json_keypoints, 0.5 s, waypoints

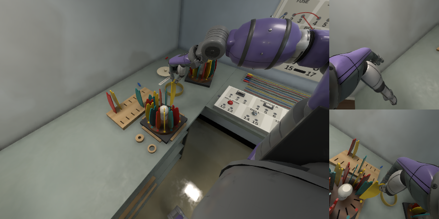R 430 -382 224, 10 1 -99, 99 11 11, 0, tips 15 40 124, 17 52 125, 7 45 63, -10 43 56. L 448 271 412, 0 0 -100, -100 0 0, 96, tips 15 12 123, 21 -106 124, 4 -106 125, -13 -107 122. Base. Head -41 49. Camera 113 -51 558, 49 -42 -76, -65 -76 0
{"right": {"points": [417.2, -383.2, 343.0, 419.9, -382.9, 222.6, 439.7, -380.7, 224.7], "thumb": [15.0, 39.7, 123.5], "index": [17.2, 52.4, 125.1], "middle": [6.6, 44.7, 63.0], "ring": [-9.9, 43.5, 55.5]}, "left": {"points": [447.8, 270.6, 532.0, 389.9, 270.7, 411.9, 505.9, 270.5, 412.0], "thumb": [15.1, 12.0, 123.1], "index": [21.1, -105.7, 124.2], "middle": [4.0, -106.2, 125.3], "ring": [-12.5, -106.9, 121.5]}, "base": [0.0, 0.0, 0.000], "head": [-0.710, 0.863]}

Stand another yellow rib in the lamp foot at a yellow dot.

{"right": {"points": [415.4, -377.4, 333.9, 418.0, -377.1, 213.5, 438.0, -374.8, 215.6], "thumb": [18.7, 60.8, 114.5], "index": [20.4, 32.0, 115.0], "middle": [6.6, 44.7, 62.8], "ring": [-9.9, 43.5, 55.4]}, "left": {"points": [447.7, 270.7, 531.9, 389.8, 270.7, 411.8, 505.8, 270.5, 411.9]}, "base": [-0.1, -0.2, 0.000]}
